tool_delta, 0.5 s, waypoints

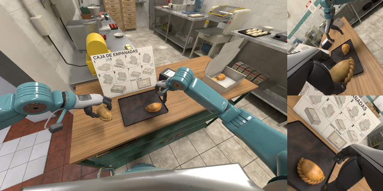R 100 438 367, 2 100 -6, -34 7 94, 72, tips 15 3 124, 21 90 126, 4 90 125. L -189 386 231, 8 99 7, -76 10 -64, 44, tips 15 -18 124, 21 -77 125, 4 -77 125. Base. Camera 558, 0 76 65, 100 0 0

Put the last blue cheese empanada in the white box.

R529507572500500500501t500500500i500500500m500500500 L500500500500500500485t500493499i500504500m500503499 B500500500
